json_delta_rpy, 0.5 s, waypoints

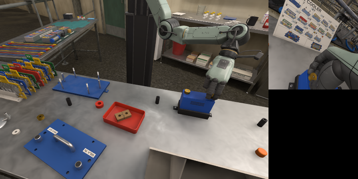R 544 446 129, 1 0 -100, 88 -48 0, 13, tips 11 39 147, 31 68 148, 8 75 150, -14 52 67. Camera 1079 192 518, -77 -16 -62, -21 98 2

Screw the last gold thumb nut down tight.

{"arm": {"position": {"x": -1.2, "y": -3.3, "z": -1.2}, "rotation": {"roll": -0.5, "pitch": 0.3, "yaw": -9.4}, "grip": 0.00, "thumb": {"thumb_x": 16.6, "thumb_y": 22.1, "thumb_z": -7.3}, "index": {"index_x": -2.8, "index_y": -7.3, "index_z": -3.0}, "middle": {"middle_x": -1.0, "middle_y": -14.6, "middle_z": -5.9}, "ring": {"ring_x": 0.0, "ring_y": 0.0, "ring_z": -0.1}}}
